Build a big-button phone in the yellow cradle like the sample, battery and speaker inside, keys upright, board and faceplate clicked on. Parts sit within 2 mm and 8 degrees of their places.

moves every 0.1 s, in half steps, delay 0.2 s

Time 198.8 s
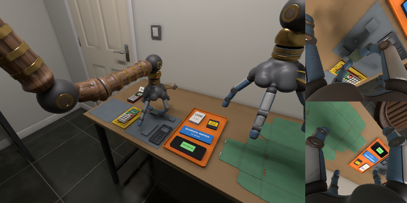C532 R586576354500600500421500561195t500390679i609500679m500609679r391500679e606476255 L496626431499600502582502443037t500528663i640500662m500471663r360500663e428553353

L384504535503500502500
L413514526503500502500
L444524514503500502500
L473520508
L490510503
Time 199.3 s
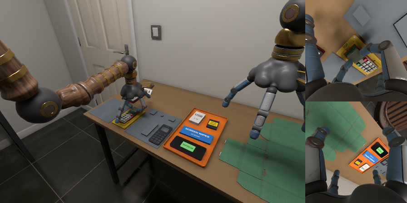C532 R586576354500600500421500562195t500390679i609500679m500609679r391500679e606476255 L467628440499600505582504443037t500528663i640500662m500471663r360500663e416556346

L500502500
L500500497
hold
hold
L498502499501500498500
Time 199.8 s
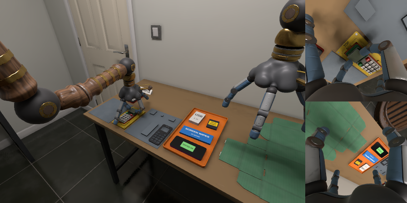C532 R586576354500600500421500561195t500390679i609500679m500609679r391500679e606476255 L465631441498600506582505443037t500528663i640500662m500471663r360500663e415556346

L498506499
L498506499500500497500
L497504500
L496502499
L495500497
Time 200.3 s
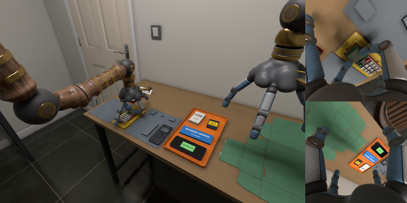C532 R586576354500600500421500561195t500390679i609500679m500609679r391500679e606476255 L465632441500600506582504443037t500528663i640500662m500471663r360500663e415557345

L498500496495500504500
L500500500491500506500
L502500501494500505500
L501500498
hold
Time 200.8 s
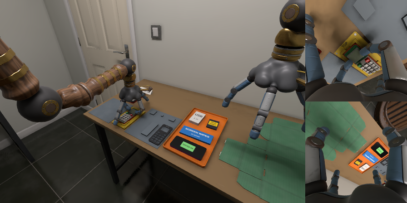C532 R586576354500600500421500562195t500390679i609500679m500609679r391500679e606476255 L465632440497600502582504443037t500528663i640500662m500471663r360500663e416556347

Lm500501500
hold
Lt500501500m500499500
Lt500502500
L499498502t500503500m500498500
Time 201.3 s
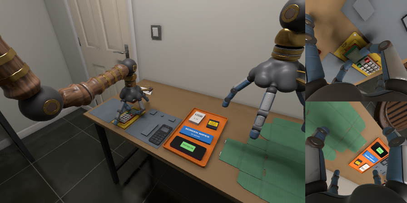C532 R586576354500600500421500561195t500390679i609500679m500609679r391500679e606476255 L465632440496600501582504443037t500528663i640500662m500471663r360500663e416556348

Lm500498500
Lt500502500i502500498r498500498
Li504500497r496500496
Li505500496r495500496
Li504500497
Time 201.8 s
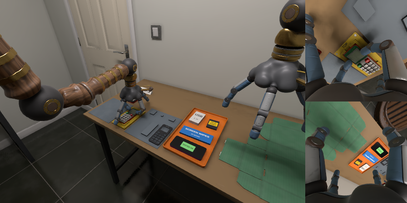C532 R586576354500600500421500562195t500390679i609500679m500609679r391500679e606476255 L466632440496600501582504443042t500531663i640500662m500469663r360500663e417556348

Lr498500498
Li501500499
Lr499500499
L500496497t500497500m500503500
L504480491t500491500m500508500
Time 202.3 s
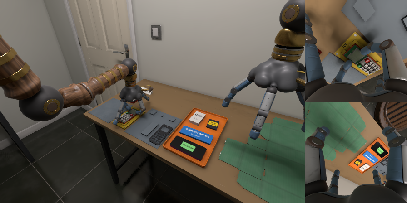C532 R586576354500600500421500561195t500390679i609500679m500609679r391500679e606476255 L466632440496600501582504443043t500532663i645500658m500469663r358500661e417556348

L514466480t500488500m500512500
L535472458500500497500t500499500i499500501m500502499r499500499
L556488435501500496500t500499500i501500500m500502499r498500498
L571496421t500499500m500501500
L575498416502502497500i498500502m500503500r499500499
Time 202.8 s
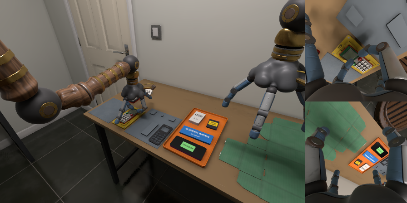C532 R586576354500600500421500561195t500390679i609500679m500609679r391500679e606476255 L470627435497600501582503443025t500522663i646500658m500477663r356500660e416556346

L575500416501502496500i499500500m500501500r497500497
L576500414499502494500m500501500r497500497
L576498417501502496500i500500499m500501499r498500498
L572500416501502496500t500498500i504500497m500502500r497500497
L563502425501500496500t500499499i504500496m500501499r497500497
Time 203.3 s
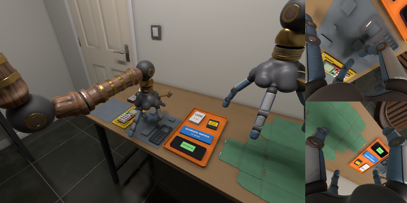C532 R586576354500600500421500561195t500390679i609500679m500609679r391500679e606476255 L493627410500600503581502442023t500521663i641500662m500478663r358500661e415558338

L551502438501500496500i503500497r498500498
L529504466t500499500i504500496m499500500r496500496
L508504489i504500497m500501500r497500497
Li504500497r497500497
Li502500498r497500498
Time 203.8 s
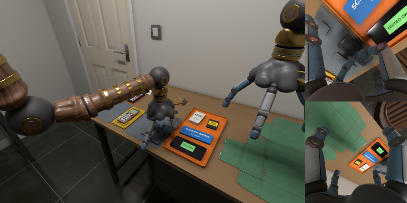C532 R586576354500600500421500562195t500390679i609500679m500609679r391500679e606476256 L507628395502600505581501441021t500520662i640500663m500480662r360500663e417558335

Li503500497m500500501r494500494
Li502500498m499500500r495500496
L497502500t500499500i502500498m500501500r499500499
L497518505i505500496r498500498
L494532508500498500500t500499499i503500498m500502499r503500502
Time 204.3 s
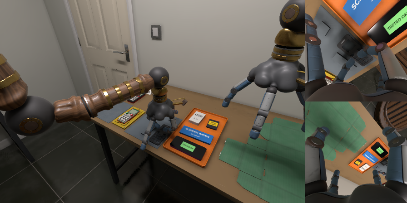C532 R586576354500600500421500561195t500390679i609500679m500609679r391500679e606476256 L507628395503600504581500441019t500519662i641500662m500480662r356500659e417558335

L495534507t500500501i505500496m500500501r498500498
L498526503501498498500i504500497m500500501
L497512500t500501501
hold
Lt500495500m500504500
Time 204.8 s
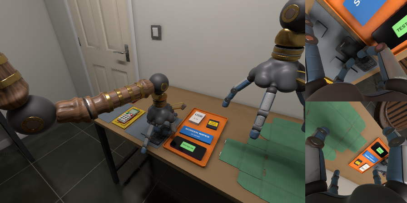C532 R586576354500600500421500561195t500390679i609500679m500609679r391500679e606476256 L507635397503600504582500443017t500518662i645500659m500481662r355500658e417558336

Lt500496500
Lt500498500m500505500
Lt500499499i499500501m500502499
Li495500504m500503497r504500504
Li493500506m500502498r506500505
Li493500506r508500506
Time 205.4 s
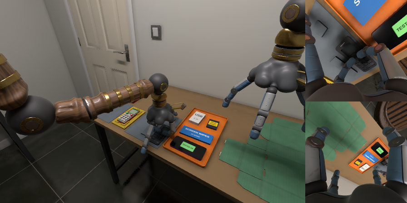C532 R586576354500600500421500561195t500390679i609500679m500609679r391500679e606476256 L506635396503600505582500443014t500516663i645500658m500483663r355500658e417558336

Li494500505r504500503
Li495500504r504500503
hold
hold
Lr502500502
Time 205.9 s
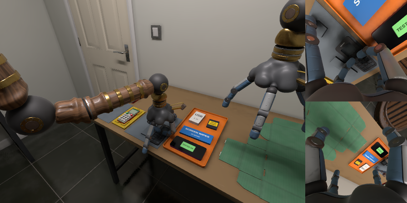C532 R586576354500600500421500562195t500390679i609500679m500609679r391500679e606476256 L506635396503600505582500443014t500516663i637500665m500483663r362500664e417558336

hold
hold
L497478500r500500499
L494456501r498500498
L486450510t500498499r499500499
L471458521r501500501
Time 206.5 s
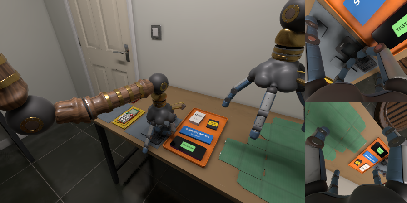C532 R586576354500600500421500562195t500390679i609500679m500609679r391500679e606476256 L506635396503600505582500443014t500516663i635500666m500483663r365500667e417558336

L447474541501500498500
L424490559
L413498568501500498500
L410498571504500498500
L410500571
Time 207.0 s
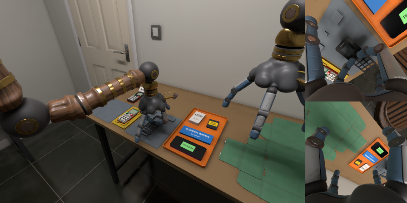C532 R586576354500600500421500561195t500390679i609500679m500609679r391500679e606476256 L496625405504600505582500443014t500516663i635500667m500483663r366500667e413558334

L410500571504500498500
L411500569504500498500
L416500566
L432508555504498501500
L451514538
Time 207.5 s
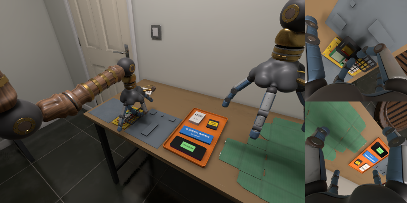C532 R586576354500600500421500561195t500390679i609500679m500609679r391500679e606476255 L472625425507599508582499442014t500516663i635500667m500483663r366500667e408559333

L473512518503500500500
L492508504
hold
hold
hold
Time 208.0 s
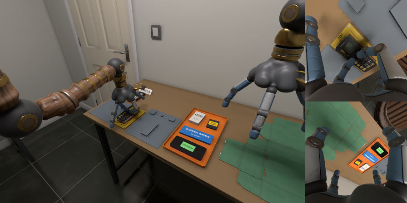C532 R586576354500600500421500562195t500390679i609500679m500609679r391500679e606476255 L461627434508599510582499442014t500516663i635500667m500483663r366500667e407559334

hold
hold
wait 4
L497502500
L497504500498498499500
L498504499
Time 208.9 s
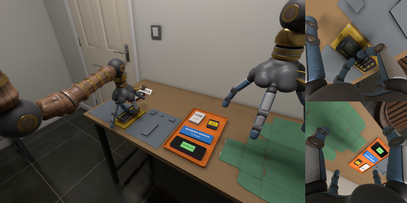C532 R586576354500600500421500561195t500390679i609500679m500609679r391500679e606476255 L461628434507599510582500443014t500516663i635500667m500483663r366500667e407559334

L498502499
L498502499
L497502500
L497502500
L498502499
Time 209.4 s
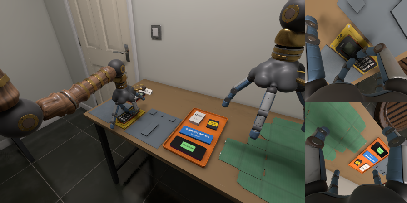C532 R586576354500600500421500561195t500390679i609500679m500609679r391500679e606476255 L461629434507599509582499443014t500516663i635500667m500483663r366500667e407559334

L498504499
hold
hold
L497500500m500502499
Lt500499500m500501500
Lt500501500m500499500
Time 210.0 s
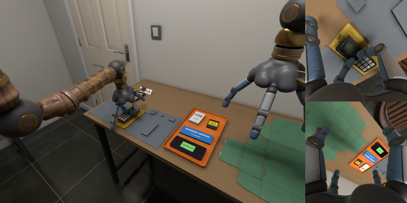C532 R586576354500600500421500561195t500390679i609500679m500609679r391500679e606476255 L461630434507599509582499443014t500516663i635500667m500483663r366500667e407559334

L498500499t500502500
Lt500503500m500497500
Lt500504500i505500496m500497500r494500496
Li508500494r491500493
Li508500493r491500493
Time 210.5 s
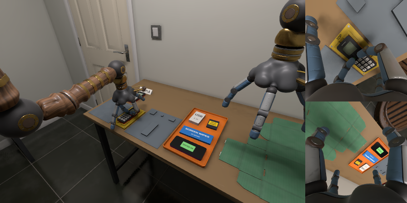C532 R586576354500600500421500561195t500390679i609500679m500609679r391500679e606476255 L461630434507599509582499443017t500518663i635500667m500482663r366500667e407559334

Li506500495r495500495
Li503500497r495500496
Li505500496r495500496
hold
Lr497500497
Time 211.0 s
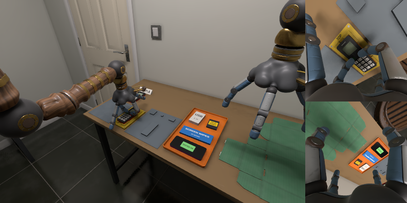C532 R586576354500600500421500561195t500390679i609500679m500609679r391500679e606476255 L461630434507599509582499443022t500521663i642500661m500480663r358500661e407559334

L498496499i501500499
L497484498497500500500
L497472498495502504500
L496466499489502509500
L497468498484500513500
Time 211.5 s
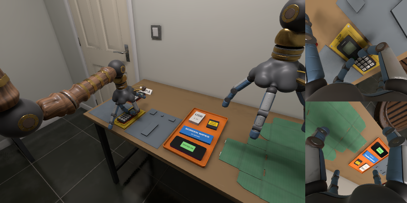C532 R586576354500600500421500561195t500390679i609500679m500609679r391500679e606476255 L461629434507599509582499443022t500521663i646500658m500480663r354500658e408559335

L498480499489500509500
L500492500
hold
hold
Lt500497501i495500504m500500502r505500504
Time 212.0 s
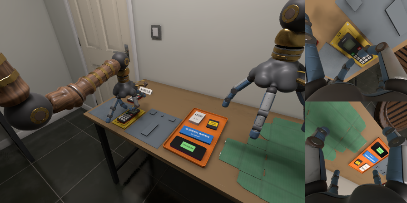C532 R586576354500600500421500561195t500390679i609500679m500609679r391500679e606476256 L461623433500600500582500442022t500521663i646500658m500480663r354500657e411558340

Lt500486504i473499519m500499511r529499520
L497500500t500466503i429497533m499490521r571498533
Lt500458496i405495527m499491522r595497528
Lt500465490i414496513m499495513r585497513
Lt500483492
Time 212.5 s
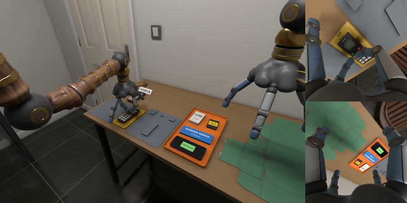C532 R586576354500600500421500562195t500390679i609500679m500609679r391500679e606476255 L461623433500600500582500442015t500512667i631499669m500478671r370500670e412558341

Lt500496498m500502500
Li491500498m500503499r506500498
Lt500504503i489501490m500510491r509501490
Lt500510508i494504470m501506471r511503470
Lt500516511i499504452m501498451r503503451
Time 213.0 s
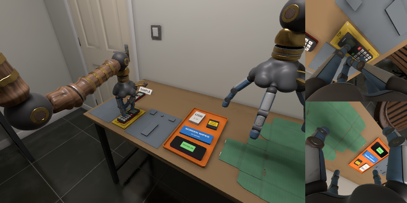C532 R586576354500600500421500561195t500390679i609500679m500609679r391500679e606476255 L460623433500600500582500442000t500475663i534495690m499467689r465496690e412558340

Lt500523515i510503455m501496455r490502454
Lt500525516i513502473m501505462r487501476
Lt500515508m500497487
Lt500505503i505500497m500497496r495500497
Li502500499m500497497
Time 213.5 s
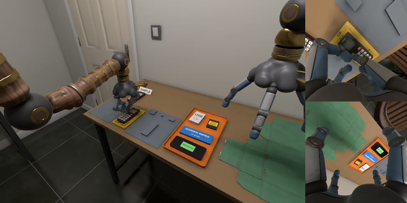C532 R586576354500600500421500561195t500390679i609500679m500609679r391500679e606476255 L460623433500600500582500442007t500495676i530500635m500469638r471500635e412558340

L498508499r498500497
L498522499m500500498
L498528499500498500500
L497522500
L496516499500500500500
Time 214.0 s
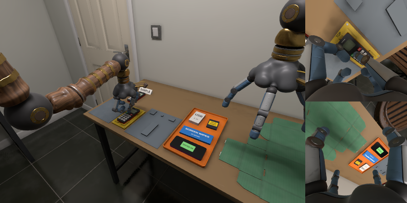C532 R586576354500600500421500561195t500390679i609500679m500609679r391500679e606476255 L461625433500600500582500443015t500500679i534500632m500466632r466500632e412558340

L496518499
L494520501t500503501
L492524501
L492526501t500506503
L490528503
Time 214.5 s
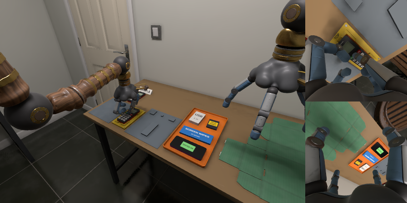C532 R586576353500600500421500562195t500390679i609500679m500609679r391500679e606476256 L461627433500600500582500443011t500496676i534500632m500466632r466500632e412557341

L490530503
Lt500507504
L488526504t500508505
L487520505t500509505
L488516504t500510506
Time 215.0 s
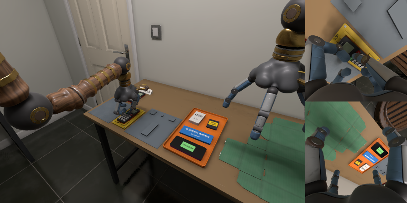C532 R586576353500600500421500562195t500390679i609500679m500609679r391500679e605476256 L462628432500600500582500443009t500494675i534500632m500466632r466500632e412557341

L490512503t500511506
L492506501t500511506
L492502501t500511506
L494500498
L497498498
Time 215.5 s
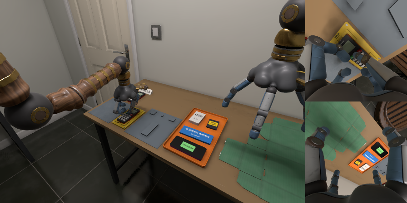C532 R586576354500600500421500561195t500390679i609500679m500609679r391500679e606476256 L461627433500600500582500443014t500499678i534500632m500466632r466500632e412558341

L498494496t500507503
L500490497
L498490499
Lt500499499
Lt500494497
